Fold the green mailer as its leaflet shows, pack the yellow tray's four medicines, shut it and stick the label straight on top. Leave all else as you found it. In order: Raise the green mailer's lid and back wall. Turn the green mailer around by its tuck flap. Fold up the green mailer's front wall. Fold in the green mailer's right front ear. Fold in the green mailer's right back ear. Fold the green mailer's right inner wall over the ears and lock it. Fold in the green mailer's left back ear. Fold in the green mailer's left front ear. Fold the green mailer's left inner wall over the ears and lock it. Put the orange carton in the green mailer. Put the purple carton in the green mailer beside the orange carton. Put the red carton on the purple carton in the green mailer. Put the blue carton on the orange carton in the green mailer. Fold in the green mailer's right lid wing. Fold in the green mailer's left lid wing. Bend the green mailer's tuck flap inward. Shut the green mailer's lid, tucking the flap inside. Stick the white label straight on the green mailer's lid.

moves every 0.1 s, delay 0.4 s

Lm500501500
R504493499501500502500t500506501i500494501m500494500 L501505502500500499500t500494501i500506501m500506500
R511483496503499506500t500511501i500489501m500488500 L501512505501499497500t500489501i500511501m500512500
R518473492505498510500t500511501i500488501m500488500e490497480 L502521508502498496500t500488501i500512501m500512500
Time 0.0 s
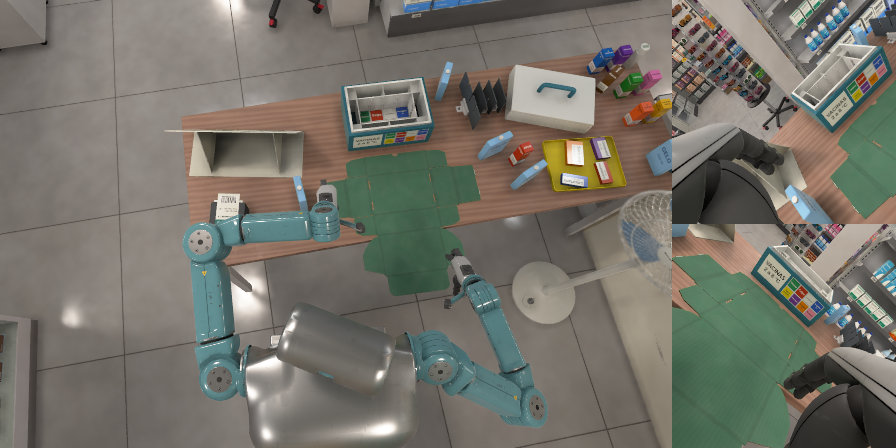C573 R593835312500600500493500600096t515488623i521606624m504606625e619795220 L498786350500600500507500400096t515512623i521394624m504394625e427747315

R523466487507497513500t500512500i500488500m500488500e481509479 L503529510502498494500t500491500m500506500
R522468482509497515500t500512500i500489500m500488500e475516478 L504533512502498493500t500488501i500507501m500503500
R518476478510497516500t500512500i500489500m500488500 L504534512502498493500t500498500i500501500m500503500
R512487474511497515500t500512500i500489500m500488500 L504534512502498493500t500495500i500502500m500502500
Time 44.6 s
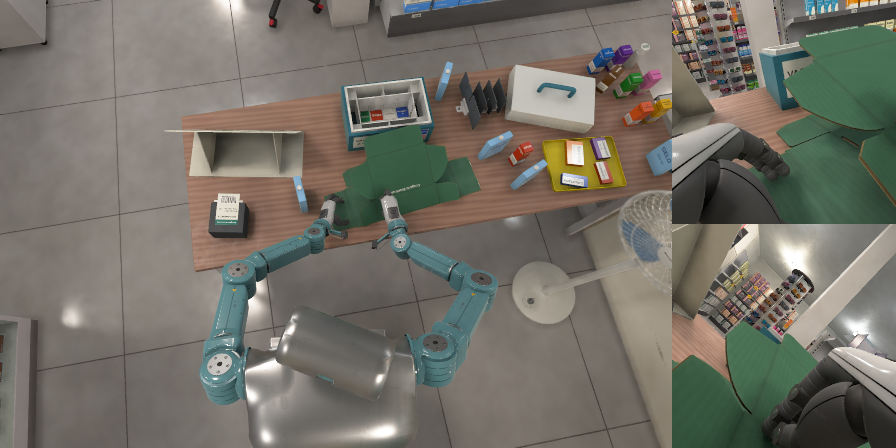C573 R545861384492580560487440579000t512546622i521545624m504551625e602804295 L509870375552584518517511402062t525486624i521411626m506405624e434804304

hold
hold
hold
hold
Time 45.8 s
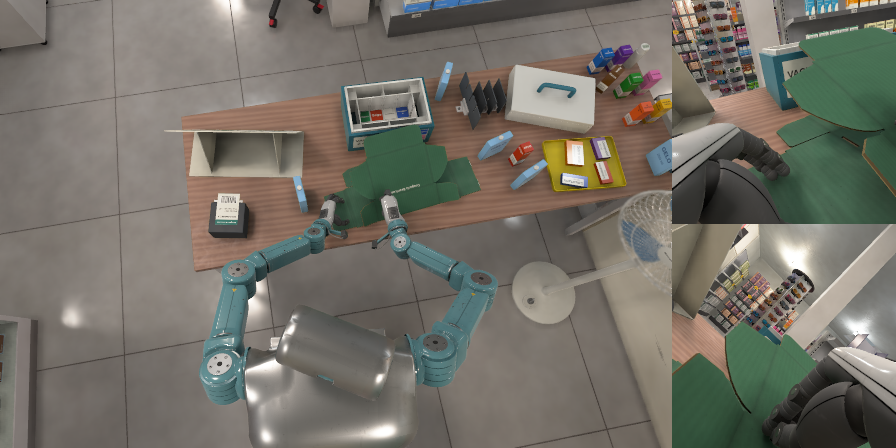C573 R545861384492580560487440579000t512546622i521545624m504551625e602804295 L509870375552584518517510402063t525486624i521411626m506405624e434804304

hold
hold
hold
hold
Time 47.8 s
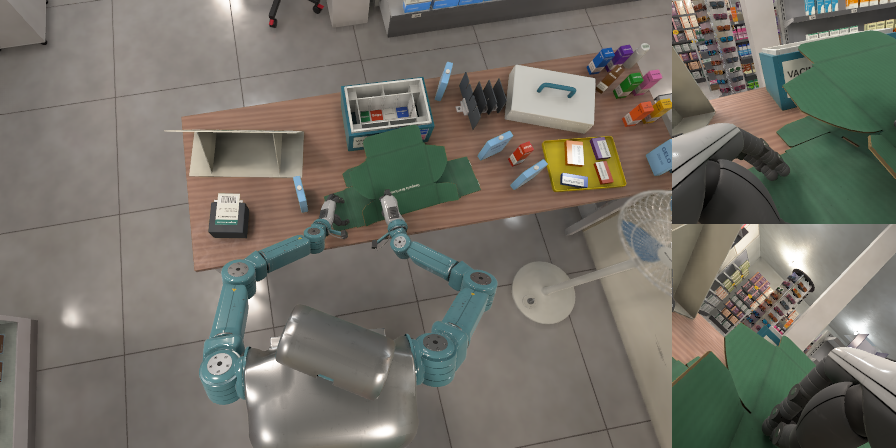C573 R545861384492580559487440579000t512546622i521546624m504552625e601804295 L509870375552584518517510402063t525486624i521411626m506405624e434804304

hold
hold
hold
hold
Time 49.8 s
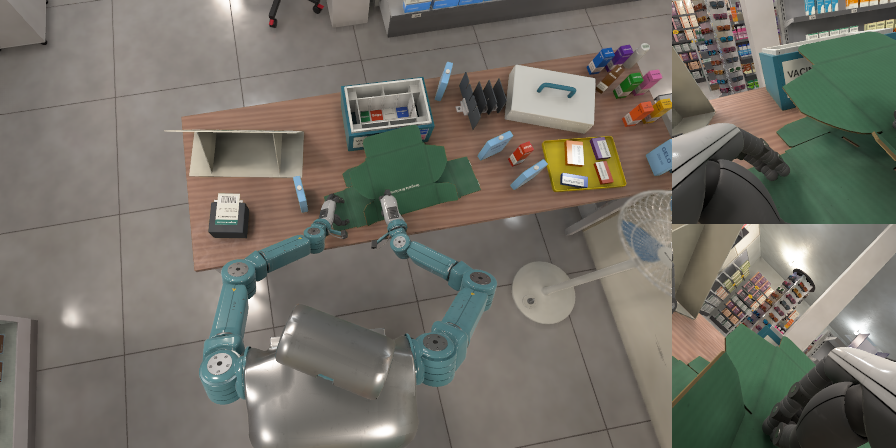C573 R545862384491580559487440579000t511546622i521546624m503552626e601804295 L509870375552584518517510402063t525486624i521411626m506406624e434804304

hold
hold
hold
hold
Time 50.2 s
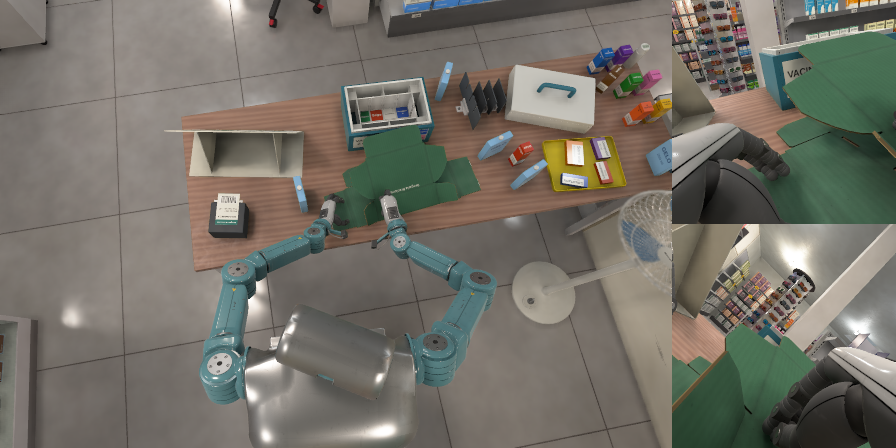C573 R545862384491580559487440579000t511546622i521546624m503552626e601804295 L509870375552584518517510402063t525486624i521411626m506406624e434804304

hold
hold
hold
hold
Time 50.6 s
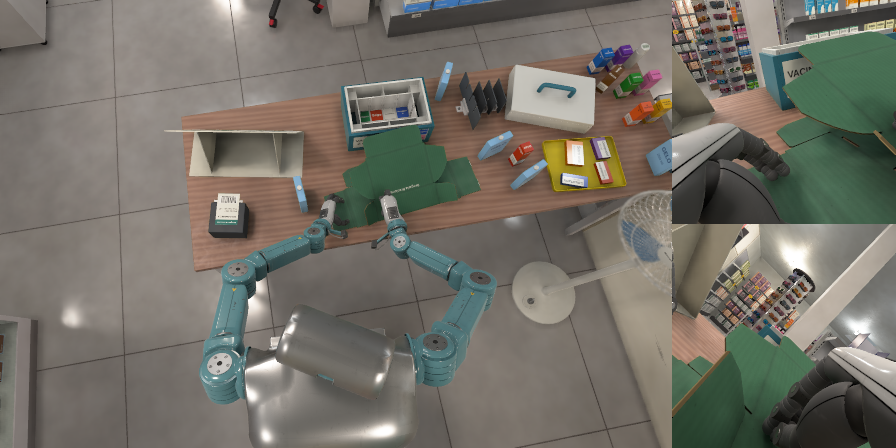C573 R545862384491580559487440579000t511546622i521547624m503552626e601804295 L509870375552584518517510402063t525486624i521411626m506406624e434804304

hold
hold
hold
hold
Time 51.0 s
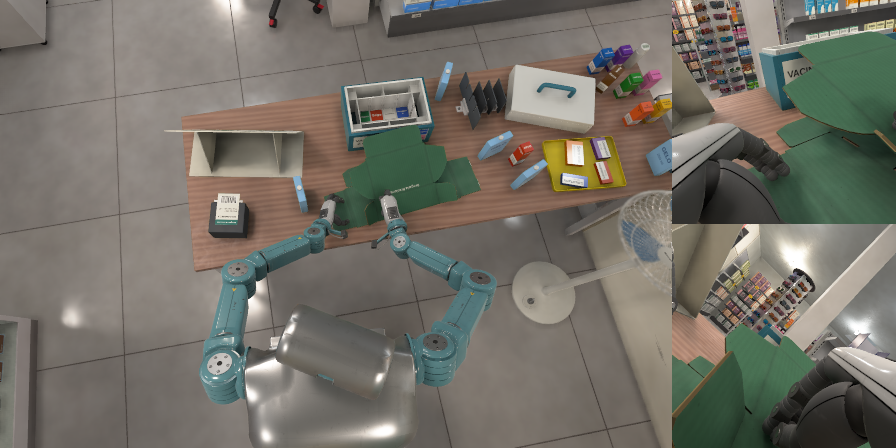C573 R545862384491580559487440579000t511546622i521547624m503552626e601804295 L509870375552584518517510402063t525486624i521411626m506406624e434804304

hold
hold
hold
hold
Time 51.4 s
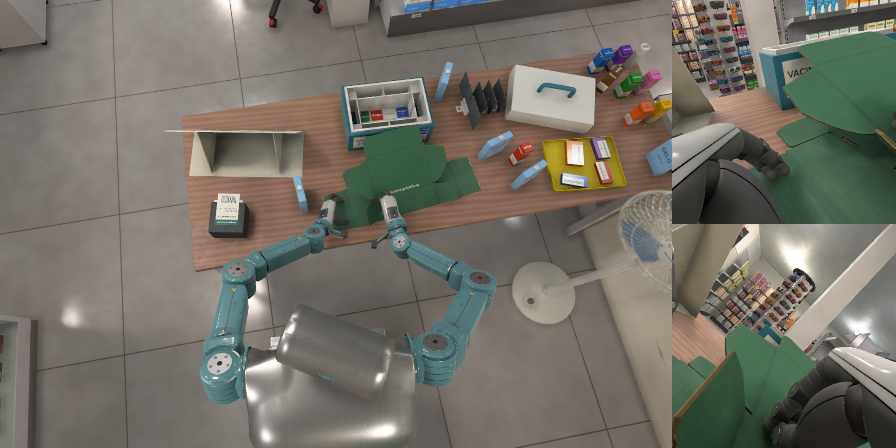C573 R545862384491580559487440579000t511546622i521547624m503552626e601804295 L509870375552584518517510402063t525486624i521411626m506406624e434804304

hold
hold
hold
Rm501494498
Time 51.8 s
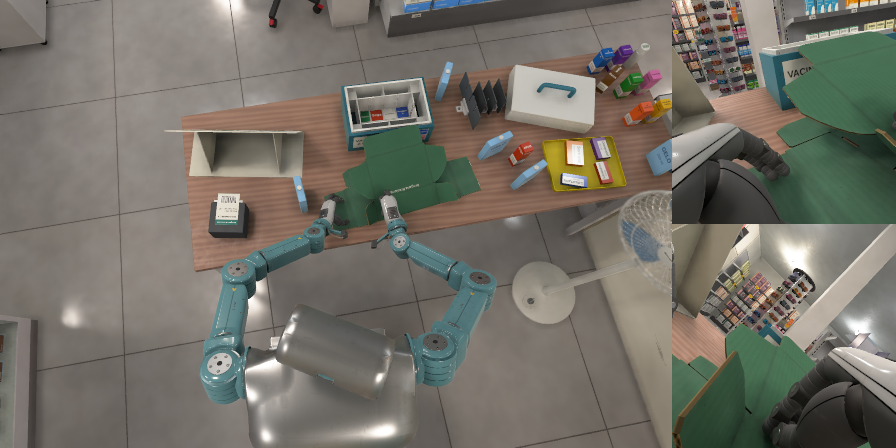C573 R545862384491580559487440579000t511546622i521546624m503552626e601804295 L509870375552584518517510402063t525486624i521411626m506406624e434804304

hold
hold
Rm501494498
hold
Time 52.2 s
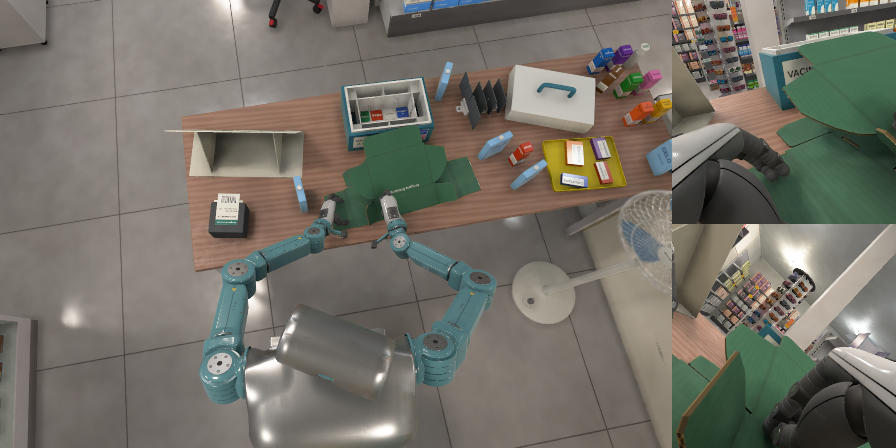C573 R545862384491580559487440579000t511546622i521546624m503552626e601804295 L509870375552584518517510402063t525486624i521411626m506406624e434804304

hold
Rt504501500i500499500m501496498
Rt504502500m501495498
Rt504499501i500501500m501496498
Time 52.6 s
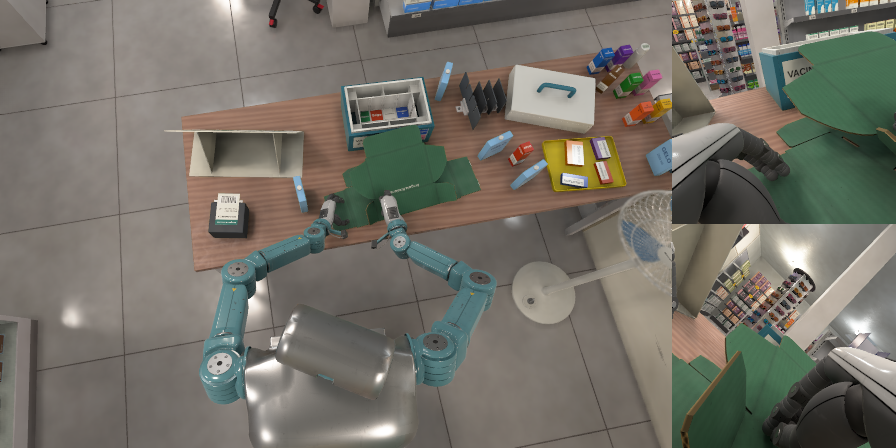C573 R545862384491580559487440579000t511546622i521546624m503552626e601804295 L509870375552584518517510402063t525486624i521411626m506406624e434804304

R502504499t503497501i500502500m500497498
R503498497501498501500m500497499
R504489494503497501500t504506497i500497498m500494497
R505480490505496501500t505508497i500496498m501494497
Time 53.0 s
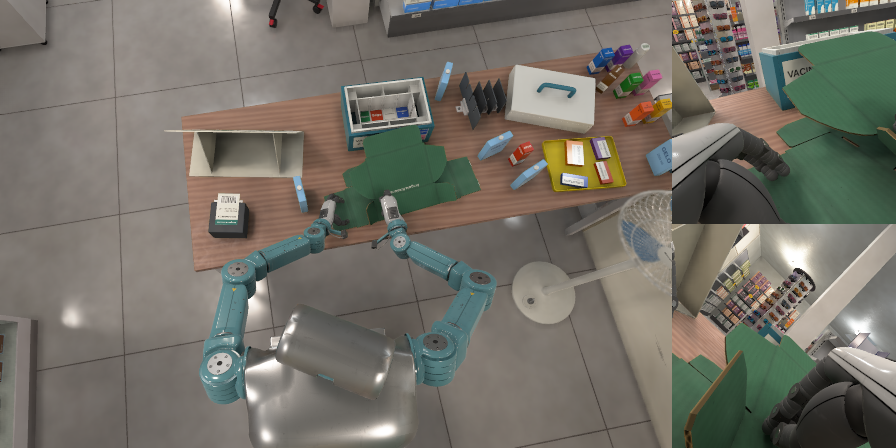C573 R545862384491580559487440579000t511546622i521546624m504553626e601805295 L509870375552584518517510402063t525486624i521411626m506406624e434804304

R507479485509496502500t505509497i499496498m501494497
R508484479513498503500t505509497i499496498m501494497
R509491475516499504500t505510497m500493497
R509496472517500504500t505511496i499495497
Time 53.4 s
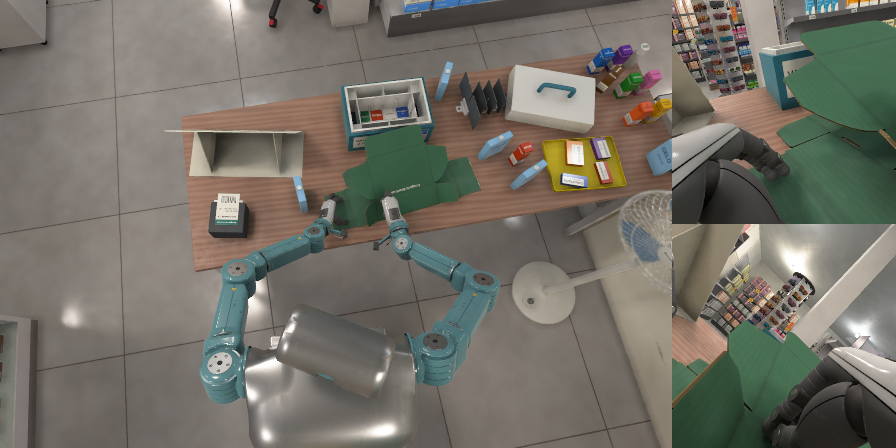C573 R546860383489579560486439578000t511545622i521545624m504552626e604803293 L509870375552584518517510402063t525487624i521411626m506406624e434804304

R510500470517500504500t505512495m501492496
R510504469517500504500t504504499i500501500m501496498
R516503468514499503500t503497501i501505502m500498499e507503484
R525497466508499502500m500498499e516490483
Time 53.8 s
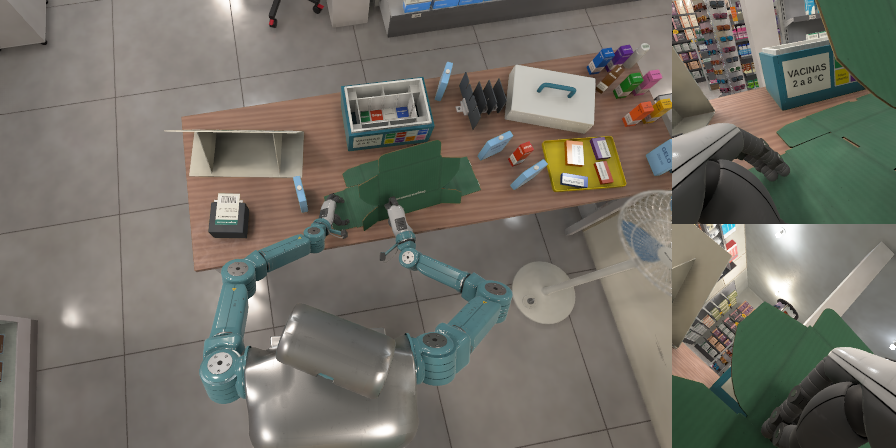C573 R549852374485567572486426566000t511546622i521543623m504552626e610803286 L509870375552584518517510402063t525487624i521411626m506406624e434804304

R533491465504500502500t502496501i501503501m500498499e523480480
R535490465502500501500i501503501
R531491470
R525493477501500500500
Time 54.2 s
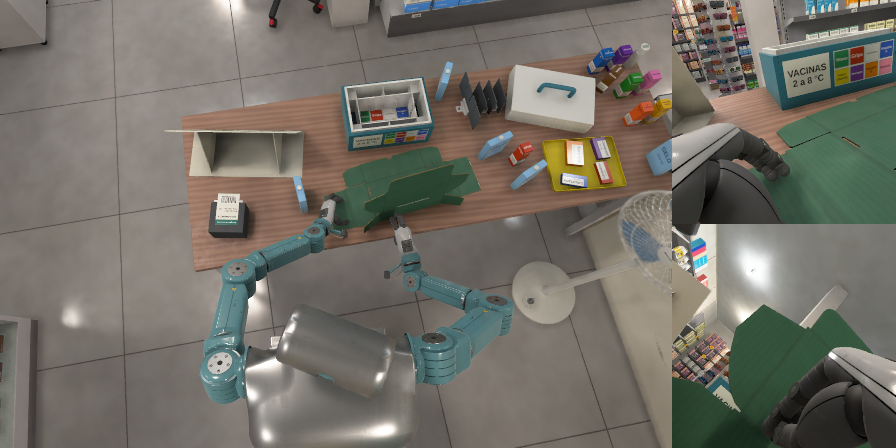C573 R553851361482548586489412547000t512546622i521545624m504552626e613806277 L509870375552584518517510402063t525487624i521411626m506406624e434804304

R516496486
Rt501497500i502504501
hold
Rt501496501i502505502
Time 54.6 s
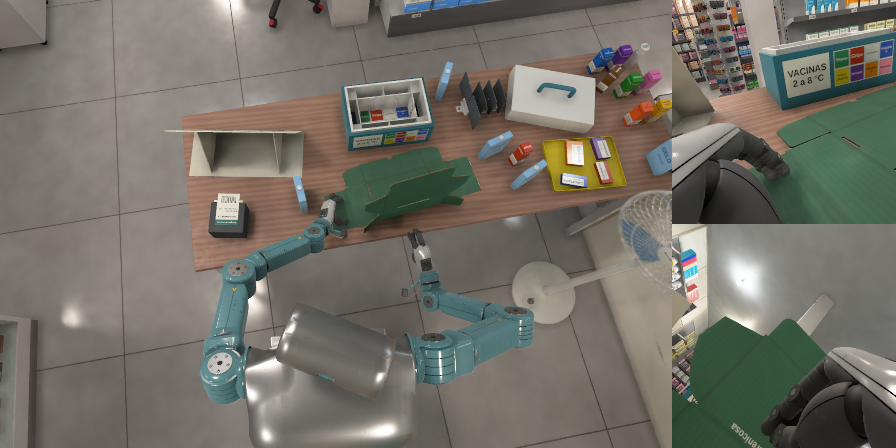C573 R567846346481544588490410543000t511545622i522545624m503552626e622796269 L509870375552584518517510402063t525487624i521411626m506406624e434804304

R500501502
Rt501497501
L500518495t491498500i500514499m498516501
Ri499500500 L500514496t492485498i500522498m498520500
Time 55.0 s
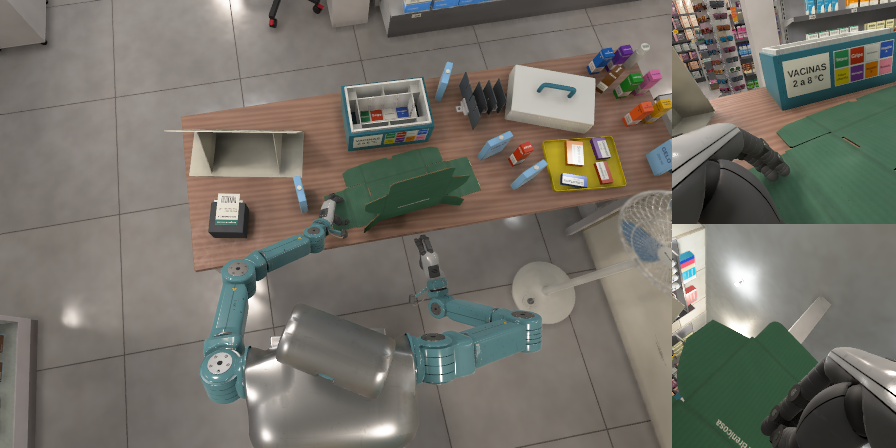C573 R571845341481543588491410542000t511544621i522545624m503552626e625793266 L509870375552584518517510402063t525487624i521411626m506406624e434804304

Rt501514494i498490495m500494497 L500507497498500501500t493471494i499528495m498525499
Rt503527486i497481490m501490494 L500498498499500500500t495463489i499525493m498528497
L498486498499502500500t499471490i499518495m498524497
Rt502515493i498491496m502493497 L494467496500506504500t497519505i501485504m499500502e478475513
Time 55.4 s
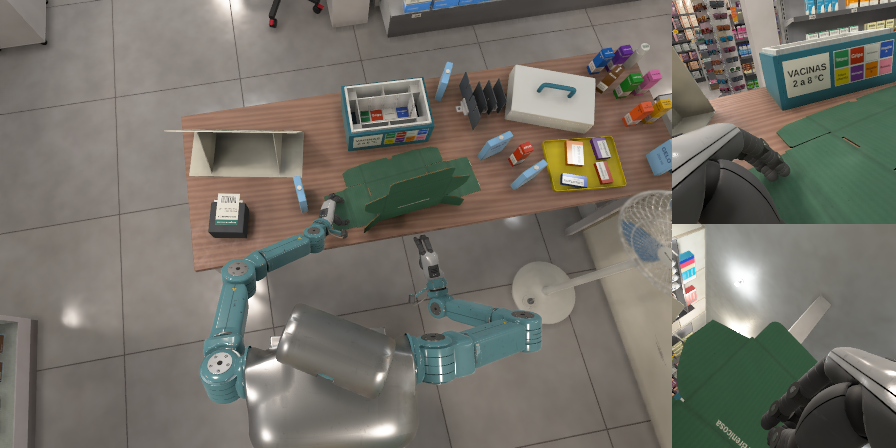C573 R571845342481543588491410542000t513542622i524550626m504551626e625793266 L509870375552584518517510402062t525487624i521414626m506406624e434804304

Rt502507497i503497499m502495498 L489453493500510508500e470461517
Rt502499500i505502502m501497499 L489458491499511508500m500491503e473462514
Rt501494502i505506503m500499500 L494477494e486478507
Rt500494501i502506502
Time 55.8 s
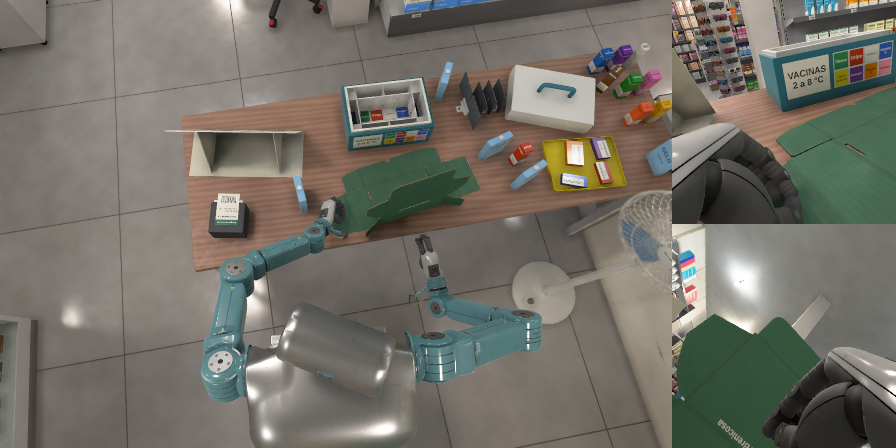C573 R571845342481543588491410542000t510547620i519544623m502551625e625794266 L509867375551584518517511402001t518455617i520445620m505434622e432803304

hold
R500500500 L500500500
Ri501503501 L499496499500501501500
Ri501503501 L497490497500503502500
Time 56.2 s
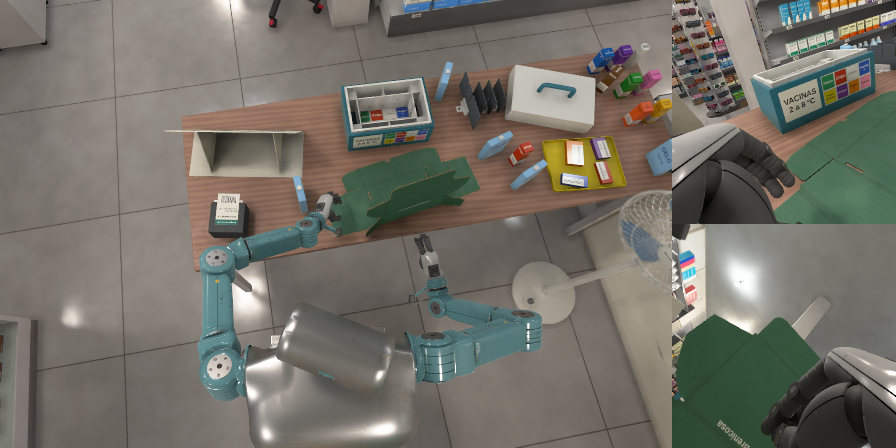C573 R571845342481543588491410542000t511545620i523546624m503552626e625793266 L505852372545588512504512401038t515480624i521427625m504426625e422790310

Rt502514495i500494497m501494497 L496486496501504503500
R500500499t504527487i498484491m502489493 L496484496500504504500
Rt505531483i497482489m502487492 L493476494500507506500
Rt504521489i499490494m501490494 L489462491500511508500e484460506
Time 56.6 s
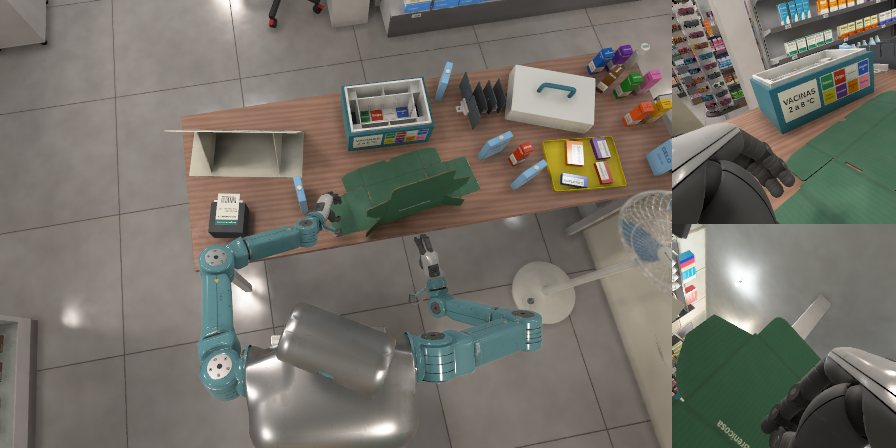C573 R571845342481543588491410542000t511541621i523547624m503551626e625793266 L505851371545589512503511401040t515481624i521426625m504426625e421790310

Rt503513493i502497498m500491495 L487452489500513510500e482449505
Rt503506497i504501501m500494497 L487449488500513511500e484447502
R500501500t502498501i504506504m503497499 L487449487500514511500e486449498
Rt500493503i502510505m502498500 L486449487500514511500e487450494
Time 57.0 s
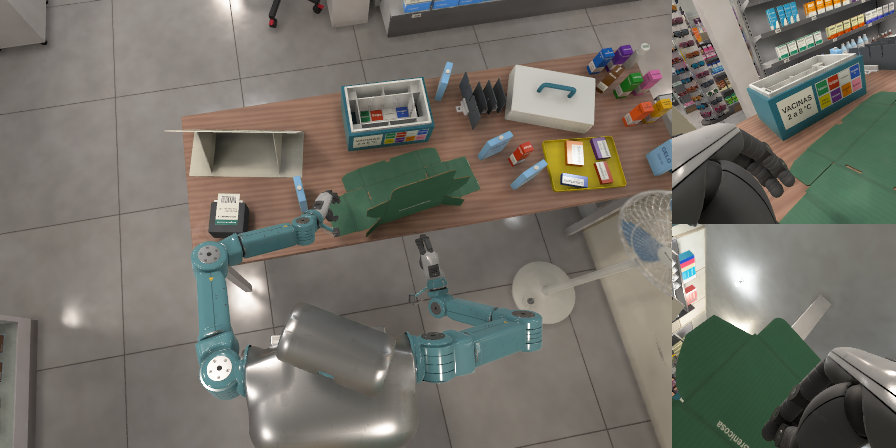C573 R571845342481543588491410542000t510547619i519540621m504552626e625793266 L502843369540591509495512401040t515481624i521426625m504426625e418783311

L486449487500514511500e488454491
Ri500504501 L487449487500514511500e492457490
Ri499501500 L487449487500514511500e492460487
Ri499499500 L487449487500513511500e493466487
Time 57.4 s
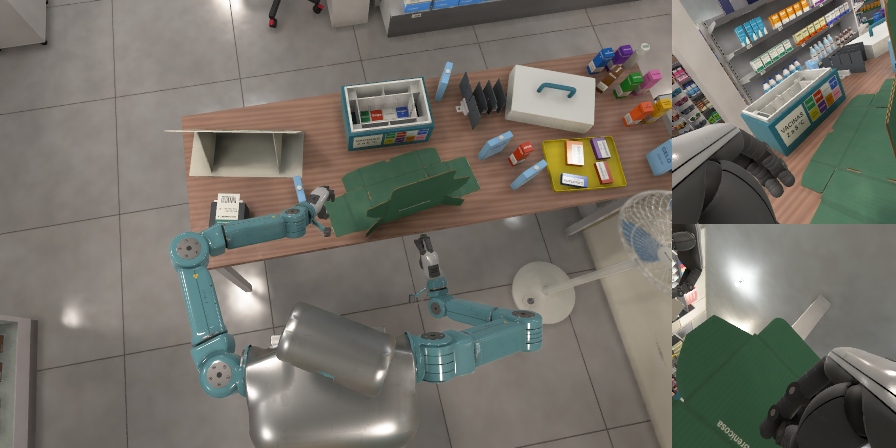C573 R571845342481543588491410542000t511547619i523542623m502553626e625793266 L496823364527596504474511404040t515481624i521426625m504426625e410762312

Rt501513494i498490496m501494496 L488455489500512510500e495472488
Rt503527486i497481490m501489493 L491465491500510508500
Rt503527485i496482490m502489493 L495478495499506505500
Rt502517491i499492495m503491495 L497492498499502502500
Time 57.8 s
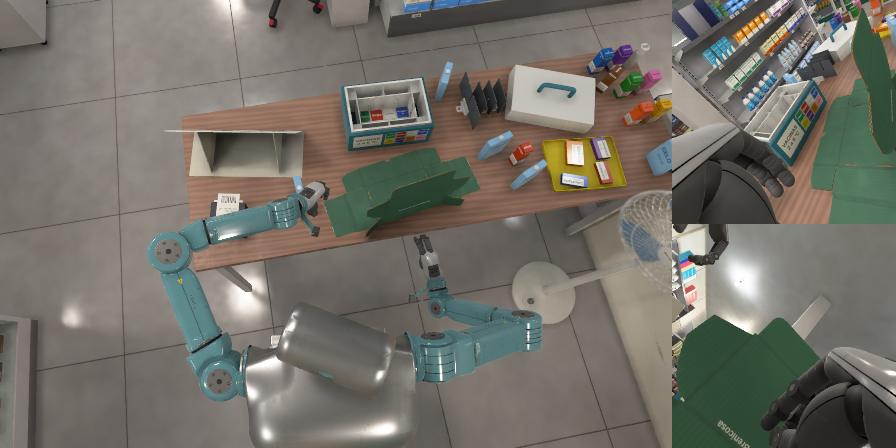C573 R571845342481543588491410542000t511542622i524549625m503551627e625793266 L490801359512599501454506411040t515481624i521426625m504426625e406743308

Rt501509496i501498500m503493497
Rt501501499i503503502m501495498 L500500500
Rt500494502i504507503m500497499
Rt499493502i502507503
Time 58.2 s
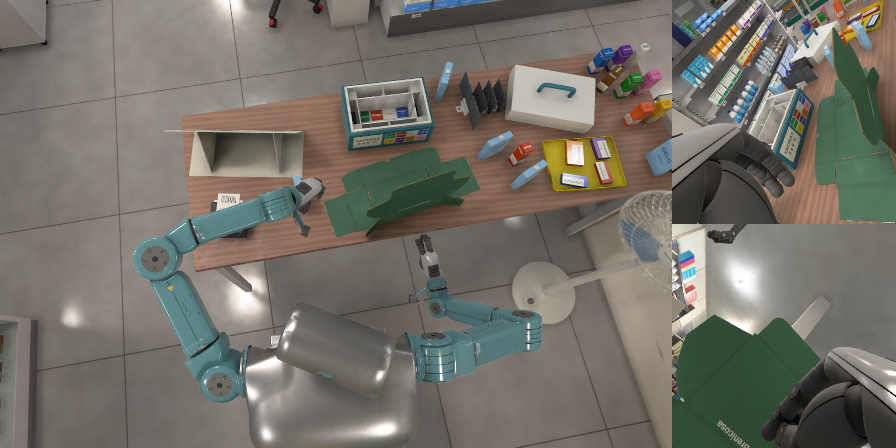C573 R571845342481543588491410542000t510548619i520540621m501552626e625793266 L485786355500600500442500419040t515481624i521426625m504426625e405734304

hold
R499499499i501503501
Ri499500500
hold
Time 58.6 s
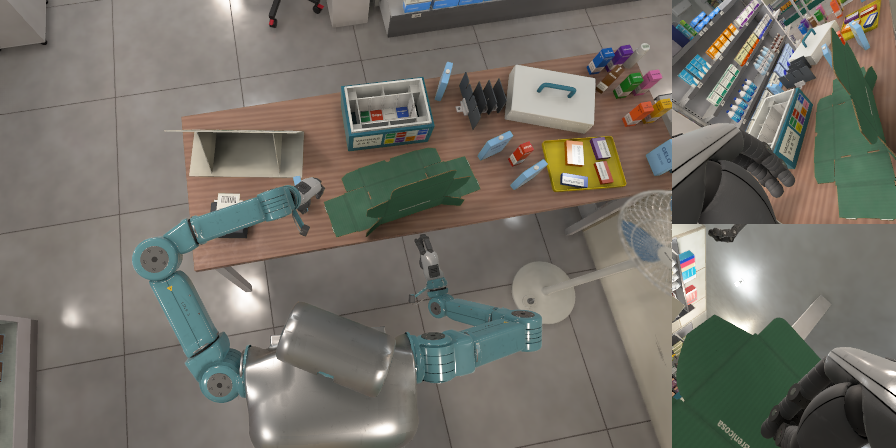C573 R571845342481543588491410542000t510547620i522543623m503553626e625793266 L485785354500600500442500419040t515481624i521426625m504426625e404734304

Rt499499500i499499500
hold
B500500499
Rt499503499i499498499m501498499 B501501495
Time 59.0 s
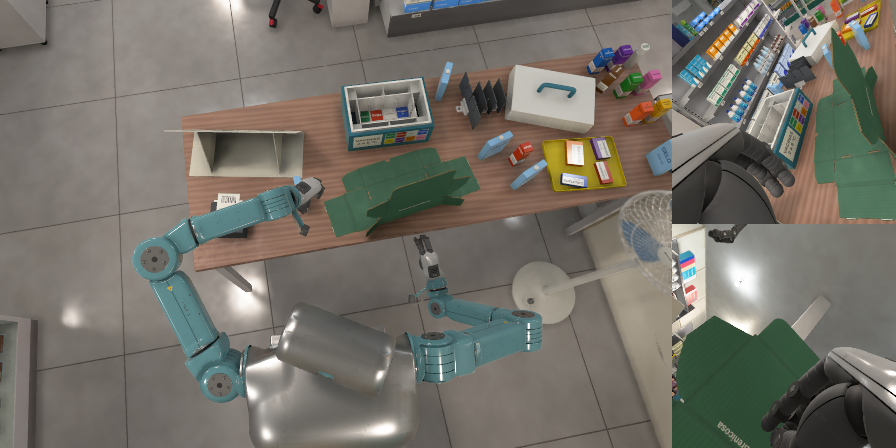C573 R571845341481543588491410542000t510542621i523549625m503552626e625793266 L485785354500600500442500419040t515481624i521426625m504426625e404734304

Rt499500500i499500500 B502502487
B503504477
B505505467
B506507459
B507508452
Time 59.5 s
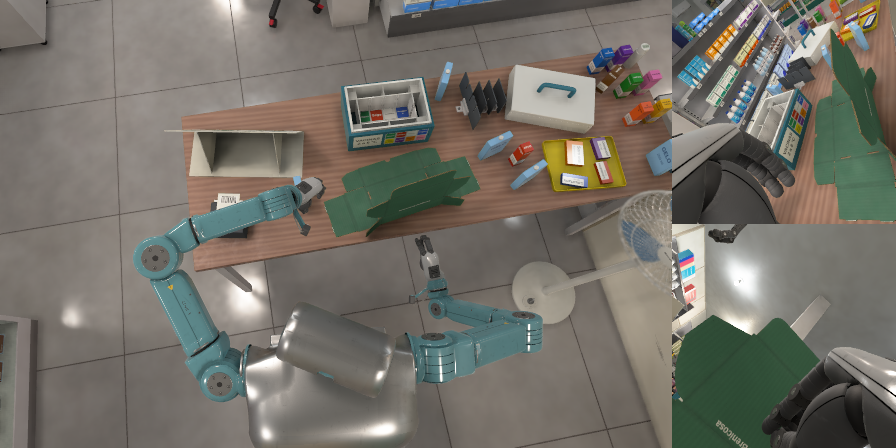C573 R571845341482543588491410542000t509542621i521546624m503551626e625793266 L486785355500600500441500419040t515481624i521426625m504426625e405734305

B508509444
B510510438
B511511433
B511511428
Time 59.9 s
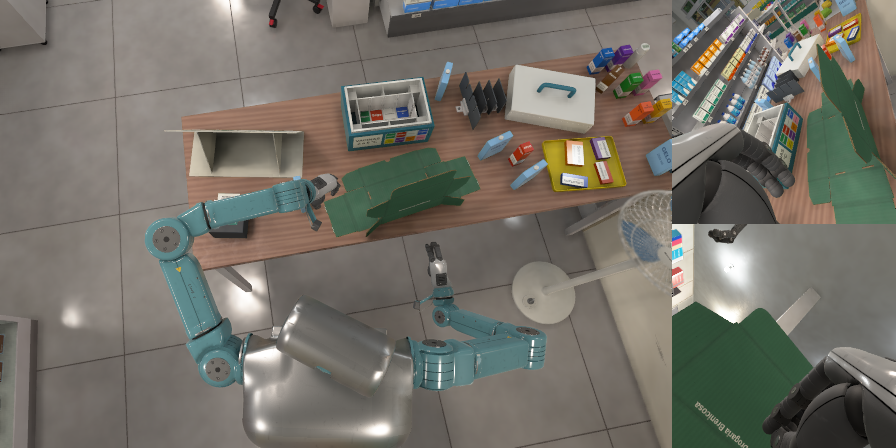C573 R580845335491543590496410543000t509542621i521548625m503551626e625793256 L497785358500600500432500426040t515481624i521426625m504426625e410734315

B511512424
B512512421
B513513420
B513513420
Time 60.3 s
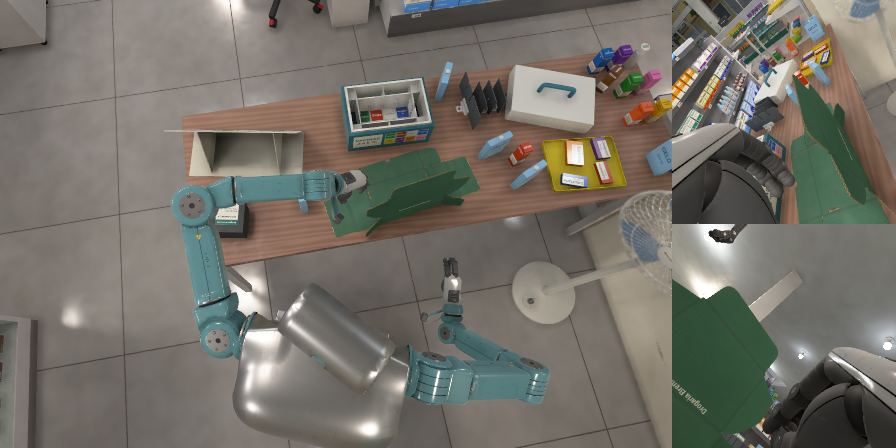C573 R594845321509543590504410543000t509542621i521548625m503551626e623793236 L517785360500600500419500441040t515481624i521426625m504426625e422734334

B512513420
B512512422
B512511425
B511511429
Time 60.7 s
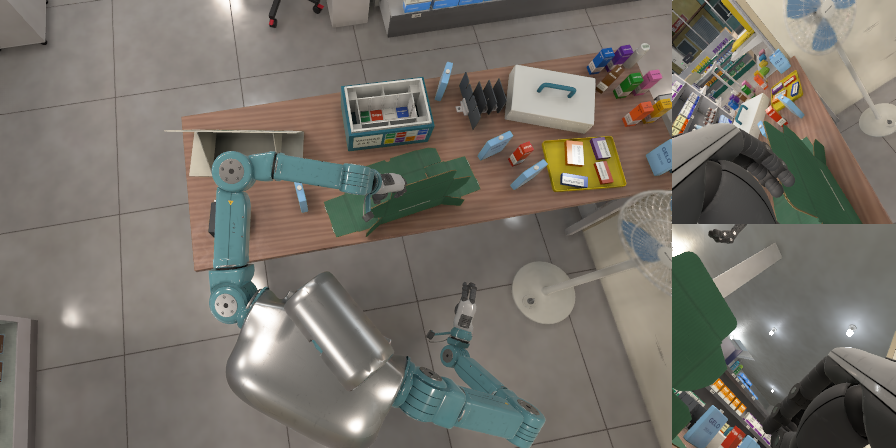C573 R607845301530543585514410541000t509542621i521548625m503551626e615793211 L542785357500600500408500462040t515481624i521426625m504426625e444734355

B510511433
B509510439
B508509445
Rm501497499 B507507453
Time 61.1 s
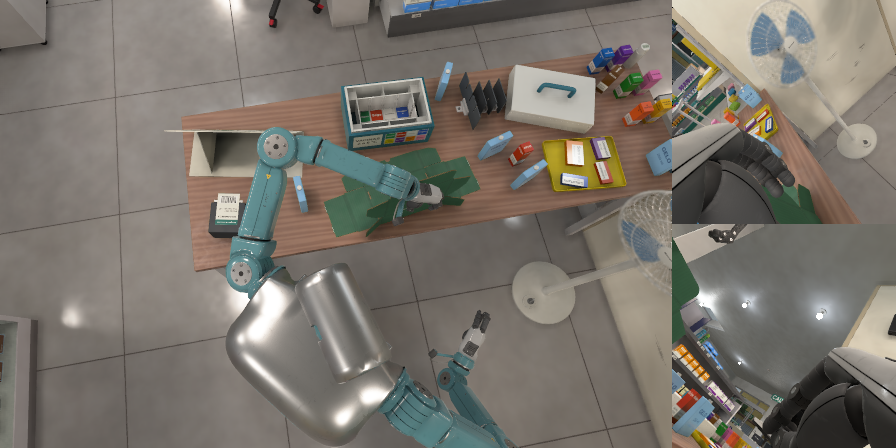C573 R615845278549543575524410536000t509542621i521548625m503551626e602793189 L565785349500600500401500485040t515481624i521426625m504426625e469734369

B506506461
L500500500 B505505469
Rm500498499 B503504478
B502502487
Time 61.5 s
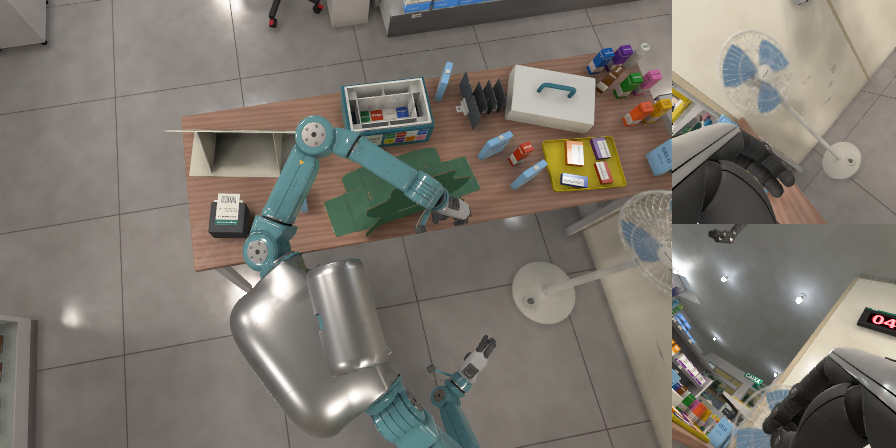C573 R618845260562543565530410532000t509542621i521548625m503551626e587793175 L581785339500600500400500503040t515481624i521426625m504426625e491734377

hold
hold
hold
hold
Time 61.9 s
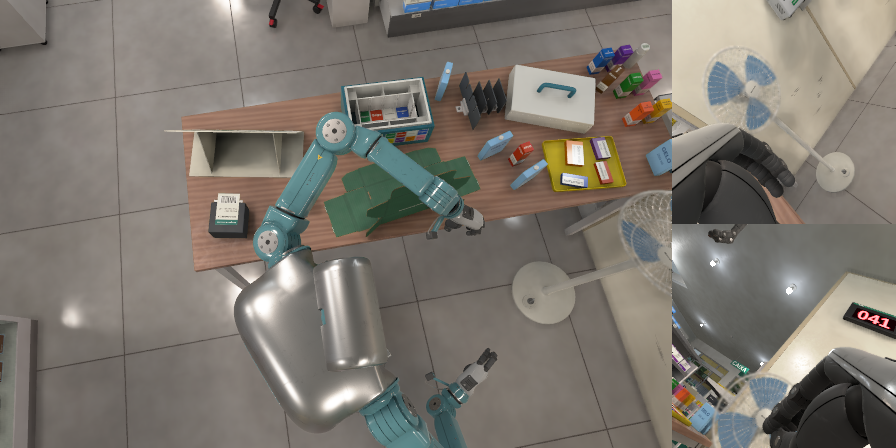C573 R618845252568543560532410529000t509541621i521548625m504551626e579793168 L588785333500600500401500512040t515481624i521426625m504426625e504734379

hold
R498499493498500503500 L497502506500505500500
R496498485495500506500t499496501i500505501m500503500 L494503513500511500500
R494496477492500508500t499482502i501520503m500517502 L492503519499515500500
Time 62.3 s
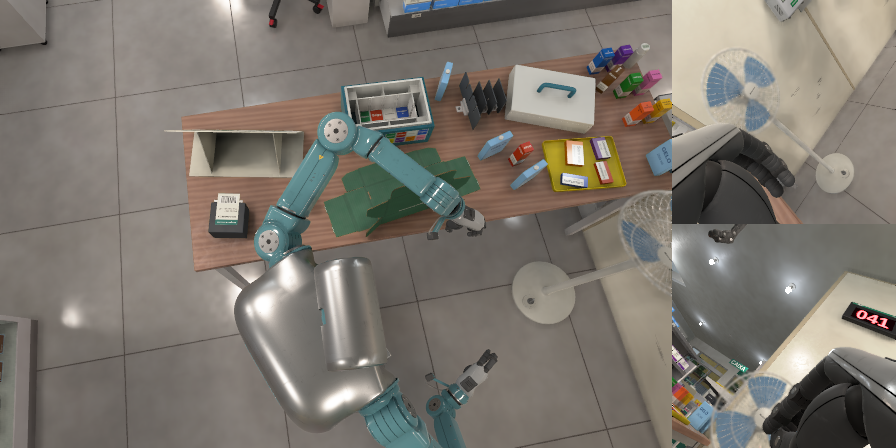C573 R618845252568543559532410529000t509541621i521548625m504551626e578793168 L588785333500600500401500512040t515481624i521426625m504426625e505734379

R493496473490499510500t498470502i501531502m499527501 L492503522499517500500
R492496470489499511500t501472501i500532500m500528500 L492502524499519500500
R492496470489500512500t503482500i500521497m500517498 L493501524499519500500
R492496470490500512500t504493500m501509498 L493500525499519499500
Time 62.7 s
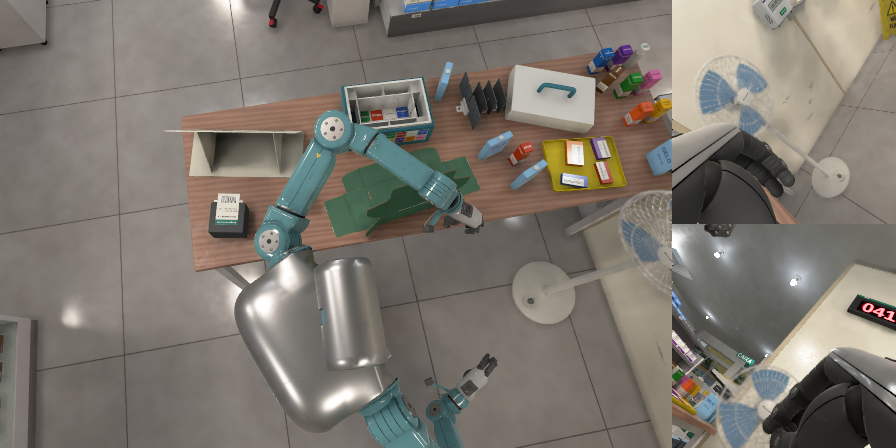C573 R616844247565550557538413533000t509539622i521549625m504553626e578790165 L586786336500600500402500522040t515481624i521426625m504426625e502736381

R492496470490499512500i500504499 L493499525499519499500
R492496470489499511500t502500501 L493498525499519499500
R493496470489500511500 L494498525500519499500e501507501
R493497470490500512500t502500501 L493499526500519499500
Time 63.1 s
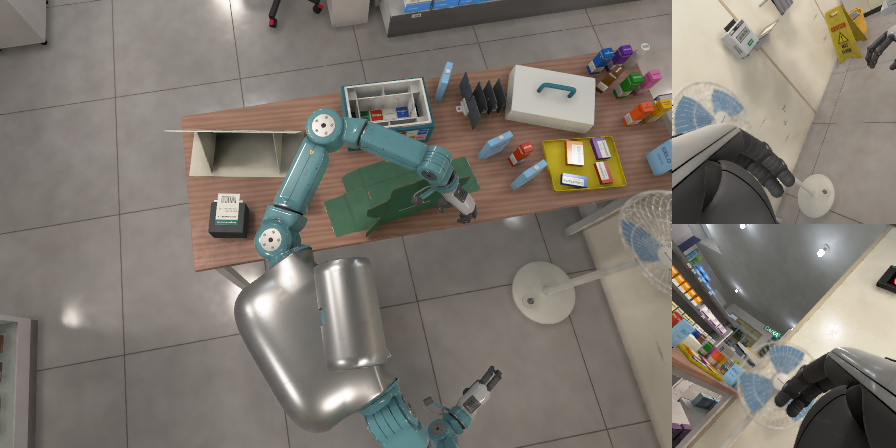C573 R612843234555568548551427546057t510510623i521582626m504582626e575773158 L583787346500600498412501547040t515481624i521426625m504426625e497744386

R493497470490500512500t502500500 L492500527500519499500
R493497470489499512500 L491502528499519499500
R493496471489499512500 L490504529499519499500
R493497471489500511500 L488507530500519499500
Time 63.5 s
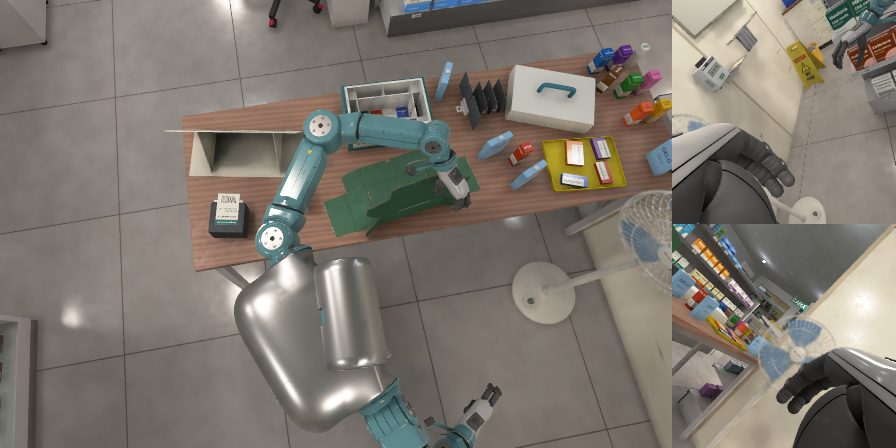C573 R608842221541583537562445556060t512509624i521584625m504584626e571756154 L580786357501600497428503570040t515481624i521426625m504426625e495749388

R493497472490500511500t501500500 L486510530500519499500
R494497476492500510500 L486512528500517499500
R496498482493500507500 L488513523500513499500
R498499490 L493516513500508500500
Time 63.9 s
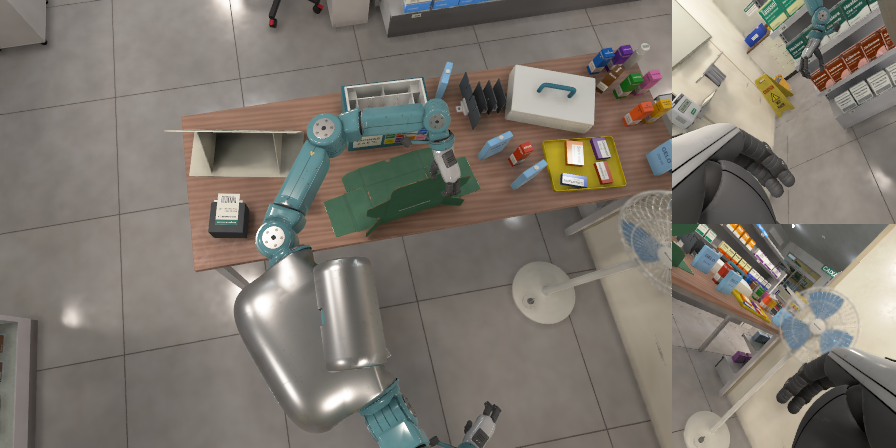C573 R605841208525594523569466564060t514509624i521584625m504584626e567741154 L576787369502600494450506587040t515481624i521426625m504426625e497753388

R499500496499500501500 L498518504
L500522499e497507502
L501525498
L501523499
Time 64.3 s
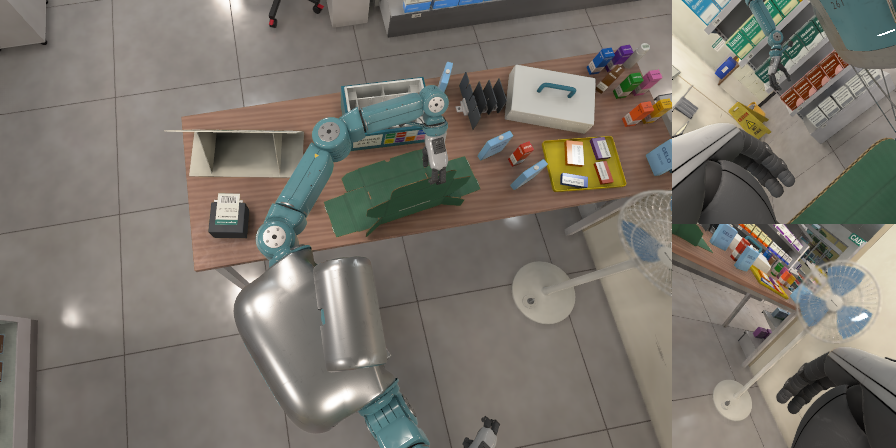C573 R602840198513598512572482567060t515509624i521584625m504584626e564731157 L571792380502600493471507595040t515481624i521426625m504426625e500756387

L501519499
L500511499
hold
hold
